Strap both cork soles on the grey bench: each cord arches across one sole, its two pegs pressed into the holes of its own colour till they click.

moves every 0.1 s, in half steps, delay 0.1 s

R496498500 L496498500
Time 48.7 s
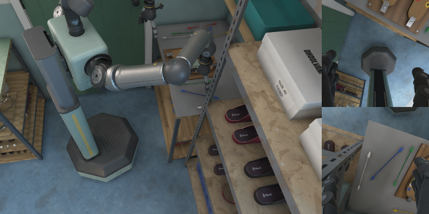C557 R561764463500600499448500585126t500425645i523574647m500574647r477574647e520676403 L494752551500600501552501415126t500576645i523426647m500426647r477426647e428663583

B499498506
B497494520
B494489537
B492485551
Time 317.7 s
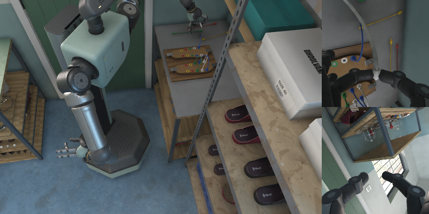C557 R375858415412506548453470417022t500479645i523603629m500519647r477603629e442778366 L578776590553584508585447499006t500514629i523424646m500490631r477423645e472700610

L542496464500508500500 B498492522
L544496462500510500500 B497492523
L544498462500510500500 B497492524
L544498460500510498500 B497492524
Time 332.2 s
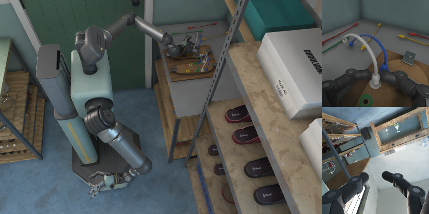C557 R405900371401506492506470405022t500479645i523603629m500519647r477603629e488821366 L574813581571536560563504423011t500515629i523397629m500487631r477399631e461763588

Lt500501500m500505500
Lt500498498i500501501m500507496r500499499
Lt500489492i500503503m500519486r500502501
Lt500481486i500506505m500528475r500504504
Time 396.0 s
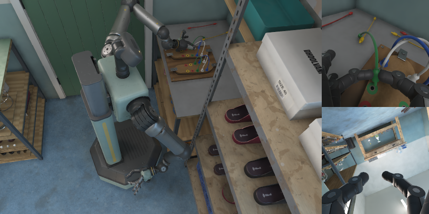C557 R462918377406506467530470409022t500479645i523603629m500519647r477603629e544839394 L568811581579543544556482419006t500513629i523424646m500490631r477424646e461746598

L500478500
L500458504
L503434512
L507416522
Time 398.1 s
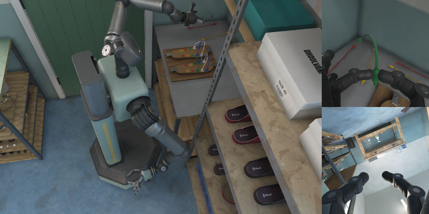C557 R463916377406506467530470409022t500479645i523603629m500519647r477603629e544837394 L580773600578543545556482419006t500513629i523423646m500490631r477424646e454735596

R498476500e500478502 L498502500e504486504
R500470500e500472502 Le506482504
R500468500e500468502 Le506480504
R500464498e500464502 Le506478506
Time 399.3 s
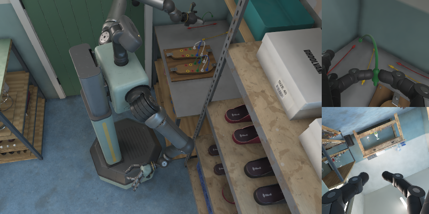C557 R463892377406506467530470409022t500479645i523603629m500519647r477603629e545813393 L579773600578543545556482419006t500513629i523423646m500490631r477424646e456721599

R498466498e498464506 Le508476504
R500470500e498470504 Le508480502
R500474500e500476502 Le506486502
R498478500e500480502 L498496498e504488502
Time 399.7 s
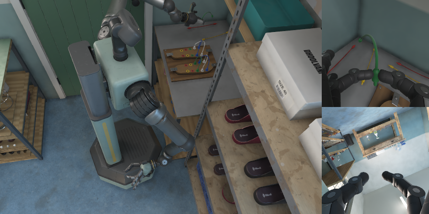C557 R463886377406506467530470409022t500479645i523603629m500519647r477603629e544806394 L580773600578543545556482419006t500513629i523423646m500490631r477424646e457716600

R498484500e500484500 Le504490500
R498490500e500492500 L498496500
Re500496500
hold
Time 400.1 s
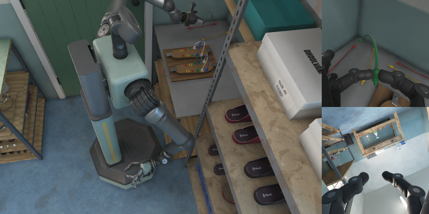C557 R462883377406506467530470409022t500479645i523603629m500519647r477603629e544804394 L580773600578543544556482419006t500513629i523423646m500490631r477424646e457715600

hold
L484500499499502512500e500500500
L466504501497504528500e494502502
L438512501494506540500t500486490i500499499m500521484r500499499
L416522502494506546500t500484489m500525481
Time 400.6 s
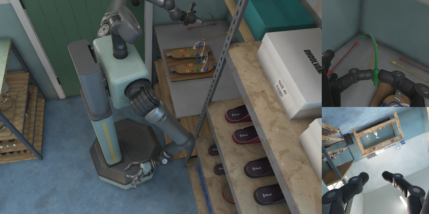C557 R463883377406506467530470409022t500479645i523603629m500519647r477603629e544804394 L575775600573554542556488418006t500513629i523423646m500490631r477424646e454715601

L408532502494506550500t500482486m500528477
L410544500492508554500t500480484i500499500m500530473
L422554501490510556500t500477481m500533469
L436564503487512560500t500476479m500535465
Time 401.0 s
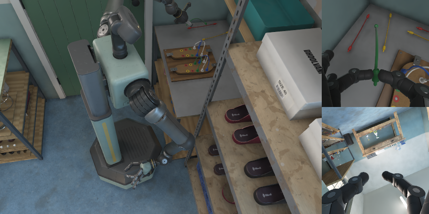C557 R462883377406506467530470409022t500479645i523603629m500519647r477603629e544804394 L555784601550579535552504415006t500513629i523422645m500490631r477423645e452712600

L448574502485514561500e567480481
L460578500483516561500e585478474
L466576499483516559500
L466578497481516559500
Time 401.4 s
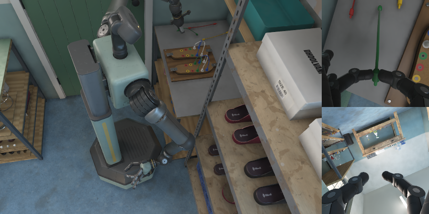C557 R463883377406506467530470409022t500479645i523603629m500519647r477603629e544804394 L544800602512597521538515409006t500513630i523422645m500490631r477423645e469709595

L464578496478514557500t500478481i500502501m500532470r500501501
L462574494478514553500t500481485i500506502m500529476r500505502e612536451
L464562492480512543500t500484488m500524481r500506503e594534450
L468548493485508533500t500487491m500520486r500505502e578530451
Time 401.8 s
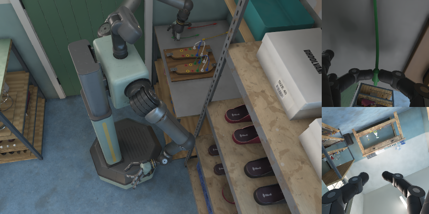C557 R463883377406506467530470409022t500479645i523603629m500519647r477603629e544804394 L535817601473596507521513403006t500513630i523425646m500490631r477425646e491716586

L472536495489506522500i500499500m500519487r500500501e551524466
L478524495495504512500i500497499r500497499
L484514497498500506500t500486490i500498499m500521485r500496498
Lt500484488m500524481r500497498
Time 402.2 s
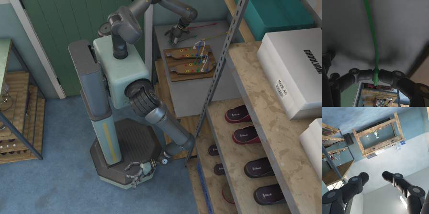C557 R463883377406506467530470409022t500479645i523603629m500519647r477603629e544804394 L531823600460592503516510402006t500513630i523423645m500490631r477426647e498719581

Lt500481485i500502501m500527477
Lt500479483m500530473r500498499
L498500502500500500500t500477481m500532469
hold
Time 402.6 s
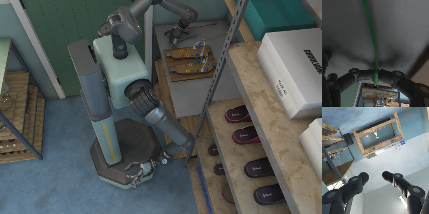C557 R462883377406506467530470409022t500479645i523603629m500519647r477603629e544804394 L530823599459591504516511402006t500513630i523420644m500490631r477423645e499719581

L498500500
hold
hold
L498498500500500500500
hold
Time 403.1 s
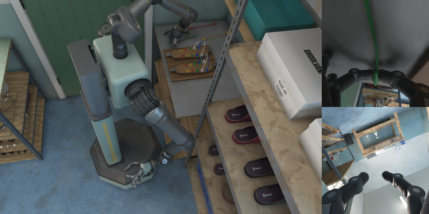C557 R463883377406506467530470409022t500479645i523603629m500519647r477603629e544804394 L530823600459591504515511402006t500513630i523421644m500490631r477423645e499719581

hold
hold
Lt500482486m500527479
Lt500493496i500501500m500511494
Lt500501500i500499500m500501500
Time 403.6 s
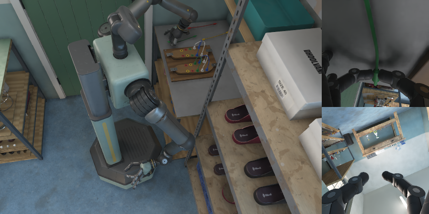C557 R462883377406506467530470409022t500479645i523603629m500519647r477603629e544804394 L531823600459591504515512402006t500513630i523421645m500490631r477423645e499719581

Li500499500m500499500
Lt500501500i500500501
Lt500502500i500501500m500498500
Lt500504500i500501500m500496500
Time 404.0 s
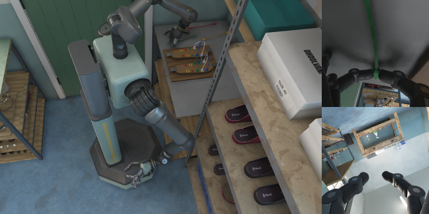C557 R462883377406506467530470409022t500479645i523603629m500519647r477603629e544804394 L531823600459591504515512402007t500514630i523420644m500489631r477423645e499719581

Lt500506500i500496498m500493500r500492496
Lt500506499i500489494m500493499r500486493
Li500485491r500486492
Li500484489r500484490
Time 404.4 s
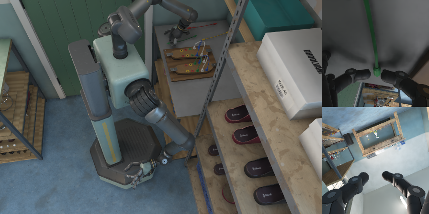C557 R462883377406506467530470409022t500479645i523603629m500519647r477603629e544804394 L531823600459591504515512402019t500519629i523414641m500483631r477414641e499719581

Lt500501500i500487490r500488491
Li500491493r500490492
L496494500498500500500
L492488500494498500500i500497498r500498498
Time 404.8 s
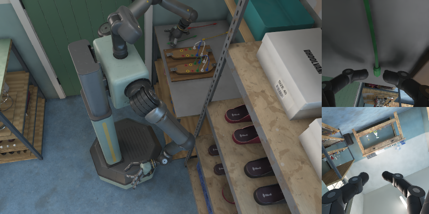C557 R462883377406506467530470409022t500479645i523603629m500519647r477603629e544804394 L531823600459591504515511402022t500521629i523400631m500481630r477402633e499719581

L494476500e498484496
L496468500r500498498e502474490
L498466498
L498474498
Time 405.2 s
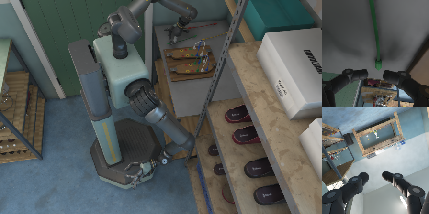C557 R463883377406506467530470409022t500479645i523603629m500519647r477603629e544804394 L530818600459591501516509402022t500521629i523397629m500481630r477404635e497714580

L498486500
hold
hold
hold
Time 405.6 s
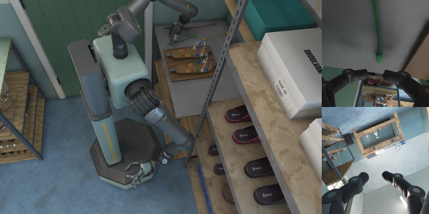C557 R462883377406506467530470409022t500479645i523603629m500519647r477603629e544804394 L530816600459591501516509402022t500521629i523397629m500481630r477404635e497713580

hold
hold
hold
L496500500
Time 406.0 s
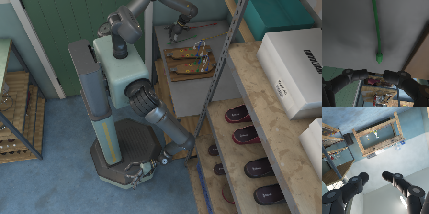C557 R462883377406506467530470409022t500479645i523603629m500519647r477603629e544804394 L530816600459591501516509402022t500521629i523397629m500481630r477404635e497713580

hold
hold
hold
L498492496502498498500
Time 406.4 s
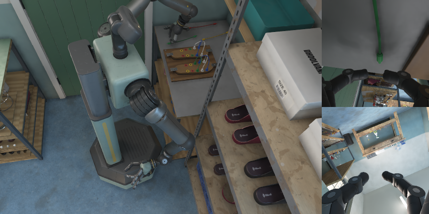C557 R462883377406506467530470409022t500479645i523603629m500519647r477603629e544804394 L530816600459591501516509402022t500521629i523397629m500481630r477404635e497713580

L496488494504494498500
L498500496502498500500
L500516502498504502500
L502522502
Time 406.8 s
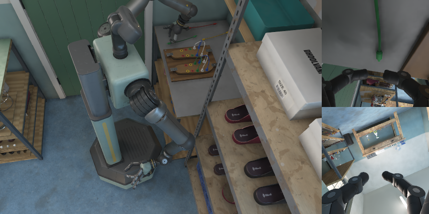C557 R462883377406506467530470409022t500479645i523603629m500519647r477603629e544804394 L529816599459591502518510402022t500521629i523397629m500481630r477404635e497713580

L500520502498502500500
L498510500
hold
hold
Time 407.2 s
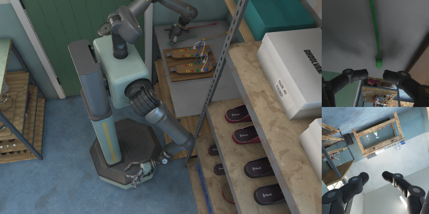C557 R463883377406506467530470409022t500479645i523603629m500519647r477603629e544804394 L530819600458591501516509402022t500521629i523397629m500481630r477404635e498715580

L496500498500498500500
L494504496500494500500
L492508494500490500500
L492508496500488500500
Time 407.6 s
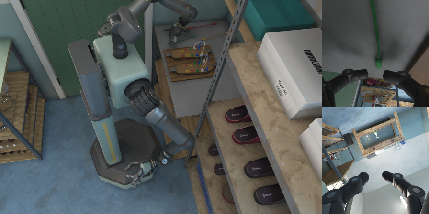C557 R463883377406506467530470409022t500479645i523603629m500519647r477603629e544804394 L529820599458591500519509402022t500521629i523397629m500481630r477404635e497716581

L494506496500490500500
L496506496500494500500
L498508498
L498510498
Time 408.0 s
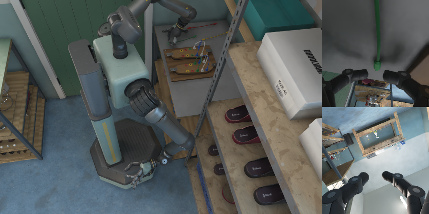C557 R462883377406506467530470409022t500479645i523603629m500519647r477603629e544804394 L528822599458591497525509404022t500521629i523397629m500481630r477405635e497718582

L498512498
L498510500
L498510500
L498510500
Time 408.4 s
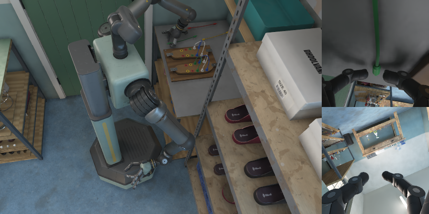C557 R462883377406506467530470409022t500479645i523603629m500519647r477603629e544804394 L528825599458591497525509404022t500521629i523397629m500481630r477404635e498720582

L498510498
L498510498
L498498500
hold
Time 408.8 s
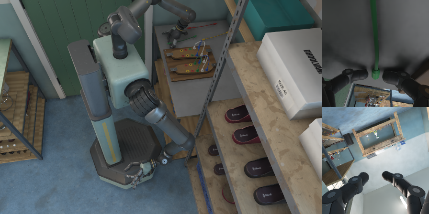C557 R462883377406507467530470409022t500479645i523603629m500519647r477603629e544804394 L528826598459591497525508404021t500520628i523397629m500481630r477405635e498720582

hold
hold
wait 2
L500498500
L504500500t500499500m500502500r500493494
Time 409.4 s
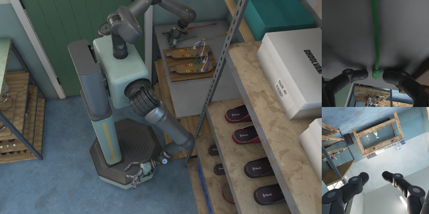C557 R462883377406506467530470409022t500479645i523603629m500519647r477603629e544804394 L528826599458591497525509404022t500521629i523397629m500481630r477405635e498720582

Lt500495500m500505500
hold
Lm500505500
Lt500497500m500505500
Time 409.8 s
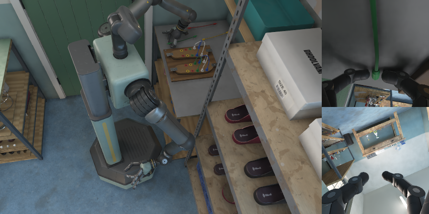C557 R463883377406506467530470409022t500479645i523603629m500519647r477603629e544804394 L529826599458591498525509404014t500517629i523397629m500485630r477400632e498720581

Lt500497500m500505500
Lt500497500m500505500
Lt500499500m500499500
Lt500500499i500501501m500503498r500499499
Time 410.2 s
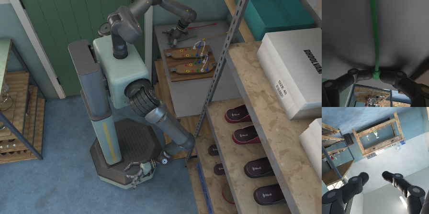C557 R462883377406506467530470409022t500479645i523603629m500519647r477603629e544804394 L529826599458591498525509404008t500515629i523397629m500489631r477400631e498720581

Lt500498498i500504503m500505496r500502501
Li500507506m500506497r500505504
Li500507505r500505504
L498500498t500499500i500506505m500503500
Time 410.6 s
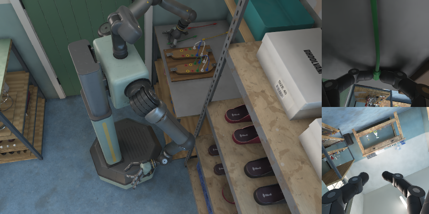C557 R462883377406506467530470409022t500479645i523603629m500519647r477603629e544804394 L529826599458591498525509404008t500515628i523400632m500490630r477404635e498720581

L498502498i500506505m500503499
L498504498t500497499i500506505m500504498r500499499
Lm500505498r500499499
Lr500500499
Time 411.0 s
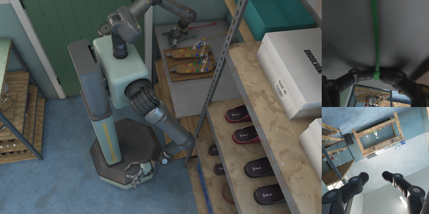C557 R462883377406506467530470409022t500479645i523603629m500519647r477603629e544804394 L529826599458591498525510404007t500515628i523402633m500490630r477408638e499720581

Lr500499499
Li500506505
Lt500495498i500505504m500508496
Lt500487493i500504503m500520487r500495496
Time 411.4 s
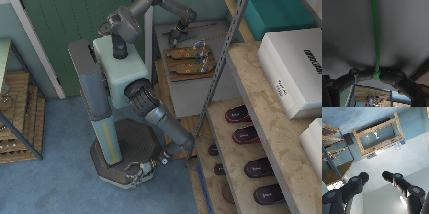C557 R462883377406506467530470409022t500479645i523603629m500519647r477603629e544804394 L529826599458591499525510404007t500515628i523402634m500490630r477412641e499720581

L498500500t500479486i500505503m500530474
L500478500500496496500t500476482i500506505m500534467r500497498
L502450496503492488500t500475481i500507505m500535466r500498498
L510420490507482474500t500476481m500535467r500499499
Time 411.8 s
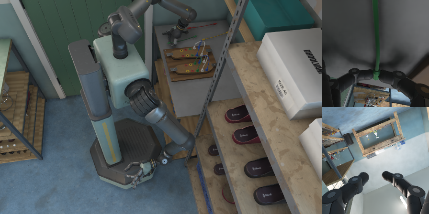C557 R463883377406506467530470409022t500479645i523603629m500519647r477603629e544804394 L530821599462593498528510405006t500514629i523409639m500490631r477412641e495716583

L521404485512472462500t500479484i500504502m500532472r500501500
L529404481512466454500t500482487i500507504m500528477r500502501
L537410478510460448500t500486490i500507504m500524482
L539416476506458446500t500488491i500507504m500521485r500497498
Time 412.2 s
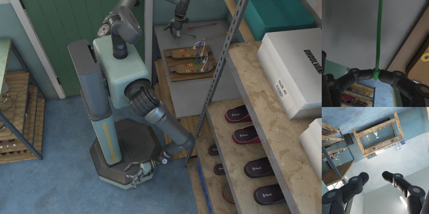C557 R462883377406506467530470409022t500479645i523603629m500519647r477603629e544804394 L537802595495600501553504416006t500514629i523415642m500490631r477419645e471706593

L539420476502458444500r500494497
L539420476498460444500
L537424478496462448500e425510515
L533434479494468456500t500487492r500496498
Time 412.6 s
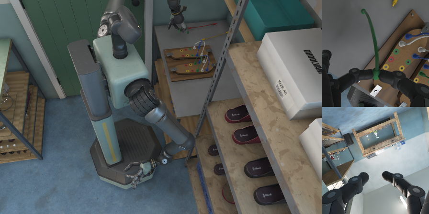C557 R462883377406506467530470409022t500479645i523603629m500519647r477603629e544804394 L547784589535593506573477435006t500514629i523419644m500490631r477414642e450707599

L529448481493476466500
L525466485495484476500
L520480489497492484500
L510490492496496492500
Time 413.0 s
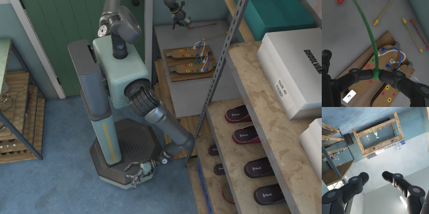C557 R462883377406506467530470409022t500479645i523603629m500519647r477603629e544804394 L553776586552585508574460446006t500514629i523419644m500490632r477413642e445709600

hold
L498498498
hold
hold
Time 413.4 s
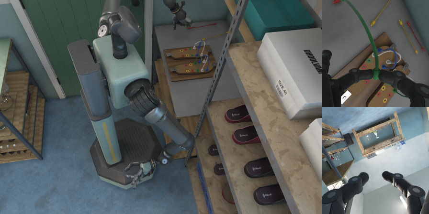C557 R462883377406506467530470409022t500479645i523603629m500519647r477603629e544804394 L554776586553585507574458447006t500514629i523419644m500490632r477414642e445710600

hold
hold
L498498498502500500500
R500506500
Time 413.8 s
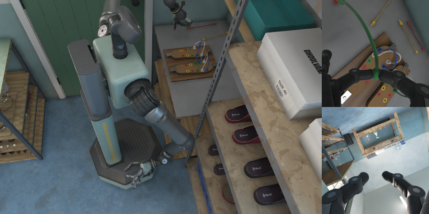C557 R462883377406506467530470409022t500479645i523603629m500519647r477603629e544804394 L554776586553585508574459447006t500514629i523419644m500490632r477414642e445710600

R500512500e500512502 Le500506498
R498516498e502518498 Le500512498
R498520498e502522496 Le500514496
R500526500e502526500 Le500514496
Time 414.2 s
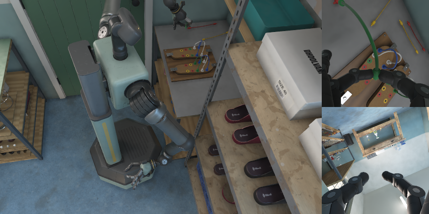C557 R462886377406506467530470409022t500479645i523603629m500519647r477603629e544806394 L554776586553585508574459447006t500514629i523419644m500490632r477414642e445711600

R500530500e500532502 Le500518496
R500534500e500534500 Le500522496
R498538498e502538500 Le500522494
R498540498e502540500 L500494498e502524492
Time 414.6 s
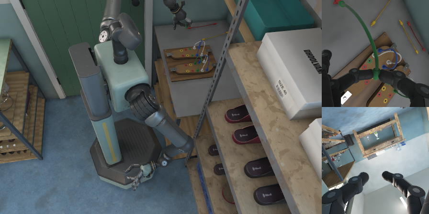C557 R462894377406506467530470409022t500479645i523603629m500519647r477603629e544815394 L554776586553585508574459447006t500514629i523419644m500490632r477414642e445716599

R500540500e500542500 Le502524492
R500540500e500542502 L498496498e502524492
R498542498e500542502 Le502524492
R498542500e500542502 L498498498e502524492
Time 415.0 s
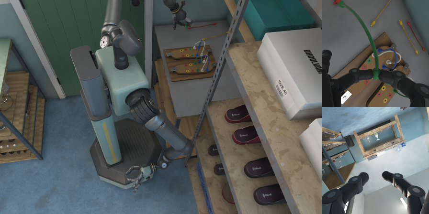C557 R462904377406506467530470409022t500479645i523603629m500519647r477603629e544824394 L554776586553585508574459447006t500514629i523419644m500490632r477414642e445722597

R500540500e500540500 Le502524492
R500538500e502540500 Le502524492
R500536498e502536498 Le504520492
R500530498e502532500 L498498498500500500500e504518492
